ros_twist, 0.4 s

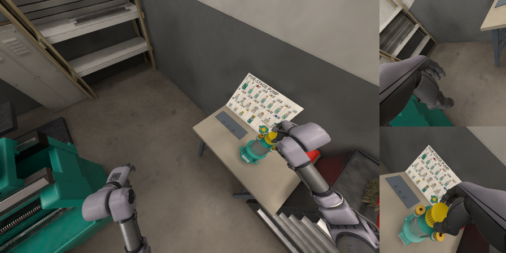R 424 -456 1086, -1 1 -100, 77 -64 -1, 48, tips 14 16 124, 23 79 125, 5 78 125, -12 43 56, -28 40 51. L 346 262 984, -1 6 -100, -100 2 1, 60, tips 15 -10 125, 24 -84 126, 5 -84 125, -14 -85 122, -36 -84 109. Base. Camera 225 -9 1643, 48 -7 -87, -14 -99 0

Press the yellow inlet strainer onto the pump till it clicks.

right_twist: {linear: {x: 0.000, y: -0.001, z: -0.025}, angular: {x: 0.00, y: 0.00, z: 0.00}}
right_gripper: {position: 0.033}
right_thumb: {thumb_x: 0.000, thumb_y: 0.000, thumb_z: 0.000}
right_index: {index_x: 0.000, index_y: 0.000, index_z: 0.000}
right_middle: {middle_x: 0.000, middle_y: 0.000, middle_z: 0.000}
right_ring: {ring_x: 0.000, ring_y: 0.000, ring_z: 0.000}
right_little: {little_x: 0.000, little_y: 0.000, little_z: 0.000}
left_twist: {linear: {x: 0.000, y: 0.000, z: 0.000}, angular: {x: 0.00, y: 0.00, z: 0.00}}
left_gripper: {position: 0.060}
left_thumb: {thumb_x: 0.000, thumb_y: 0.000, thumb_z: 0.000}
left_index: {index_x: 0.000, index_y: 0.000, index_z: 0.000}
left_middle: {middle_x: 0.000, middle_y: 0.000, middle_z: 0.000}
left_ring: {ring_x: 0.000, ring_y: 0.000, ring_z: 0.000}
left_little: {little_x: 0.000, little_y: 0.000, little_z: 0.000}
cmd_vel: {linear: {x: 0.000, y: 0.000}, angular: {z: 0.000}}
